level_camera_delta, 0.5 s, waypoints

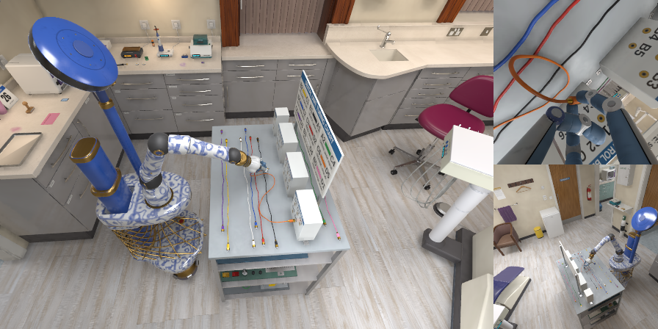R 114 992 830, 65 71 27, 65 -71 28, 18, tips 0 29 102, 10 3 147, -11 0 146. Base. Camera 1968, 1 75 66, 100 -2 0

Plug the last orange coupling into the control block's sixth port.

R546495396499535500485t500499499i484496492m516499493
